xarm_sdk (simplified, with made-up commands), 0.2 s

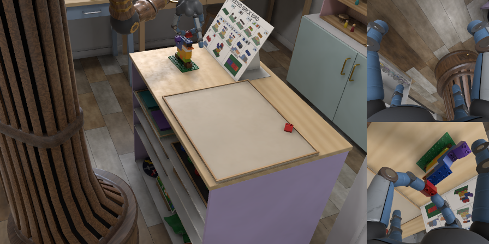R 685 -206 963, -1 0 -100, 83 -55 -1, 25, tips 0 -22 162, 116 0 177, 0 23 162, -122 0 175. L 429 493 640, 0 0 -100, 85 -53 0, 195, tips 0 110 179, 110 0 179, 0 -110 179, -110 0 179. Base. Camera -848 -930 1787, 71 33 -62, 46 -89 5
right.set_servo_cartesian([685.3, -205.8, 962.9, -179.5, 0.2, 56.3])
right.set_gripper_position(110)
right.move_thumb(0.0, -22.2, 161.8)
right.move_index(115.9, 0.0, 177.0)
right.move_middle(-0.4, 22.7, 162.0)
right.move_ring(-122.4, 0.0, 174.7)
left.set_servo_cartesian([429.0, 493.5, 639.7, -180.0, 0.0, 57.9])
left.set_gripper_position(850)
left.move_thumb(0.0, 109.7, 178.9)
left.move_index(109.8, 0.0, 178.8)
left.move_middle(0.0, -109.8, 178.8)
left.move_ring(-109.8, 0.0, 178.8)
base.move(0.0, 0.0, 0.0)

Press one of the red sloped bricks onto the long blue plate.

right.set_servo_cartesian([710.7, -182.8, 958.8, -179.8, 0.0, 55.4])
right.set_gripper_position(47)
right.move_thumb(0.0, -8.3, 151.5)
right.move_index(116.3, 0.0, 176.5)
right.move_middle(-0.3, 0.3, 145.4)
right.move_ring(-122.9, 0.0, 174.4)
left.set_servo_cartesian([428.9, 493.3, 639.9, -179.9, 0.0, 57.9])
base.move(0.0, 0.1, 0.0)
